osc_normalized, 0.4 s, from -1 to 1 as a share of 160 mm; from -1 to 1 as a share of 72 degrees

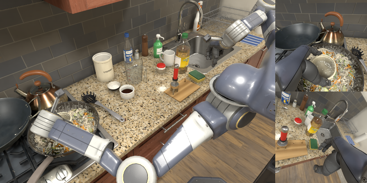R 360 -188 250, 5 -1 -100, 77 -64 4, 49, tips 15 14 124, 24 79 125, 6 79 125, -10 41 66, -22 39 59. L 580 541 184, 27 -49 -83, -88 -48 -1, 83, tips 14 3 125, 23 -97 127, 6 -94 126, -10 -43 56, -22 -42 51. Base. Camera -38 622 759, 60 -48 -64, -66 -75 -4

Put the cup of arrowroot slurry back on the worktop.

[0.000, -0.002, 0.000, 0.000, 0.000, 0.000, -0.02, 0.000, 0.000, 0.000, 0.000, 0.000, 0.000, 0.000, 0.000, 0.000, 0.000, 0.000, 0.000, 0.000, 0.000, 0.000, -0.012, -0.586, -0.031, -0.019, -0.010, 0.016, -0.42, 0.006, 0.000, 0.000, 0.000, 0.000, 0.000, 0.000, 0.000, 0.000, 0.000, 0.000, 0.000, 0.000, 0.000, 0.000, 0.000, 0.000, 0.000]
